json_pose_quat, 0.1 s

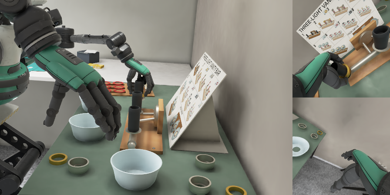R 425 -440 242, 0 -1 -100, 99 -16 0, 96, tips 15 -12 123, 21 106 124, 4 106 125, -13 107 122, -28 104 102. L 504 279 91, -1 -1 -100, -100 9 1, 43, tips 16 -17 124, 24 -75 125, 6 -75 125, -10 -43 56, -22 -42 51. Base. Camera 534 -945 457, 0 95 -30, 100 2 6
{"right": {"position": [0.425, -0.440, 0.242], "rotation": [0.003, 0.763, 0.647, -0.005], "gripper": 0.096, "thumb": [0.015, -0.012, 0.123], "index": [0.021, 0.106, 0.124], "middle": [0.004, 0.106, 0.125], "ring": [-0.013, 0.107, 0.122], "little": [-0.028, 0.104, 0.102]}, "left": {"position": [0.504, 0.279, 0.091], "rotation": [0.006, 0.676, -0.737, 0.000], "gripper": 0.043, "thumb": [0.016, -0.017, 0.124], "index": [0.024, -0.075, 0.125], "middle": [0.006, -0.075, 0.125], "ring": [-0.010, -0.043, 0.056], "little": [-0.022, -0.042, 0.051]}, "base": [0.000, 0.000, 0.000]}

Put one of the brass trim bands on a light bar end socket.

{"left": {"position": [0.504, 0.279, 0.080], "gripper": 0.028, "thumb": [0.018, -0.039, 0.119], "index": [0.023, -0.064, 0.123], "middle": [0.006, -0.064, 0.122], "ring": [-0.011, -0.043, 0.055]}}
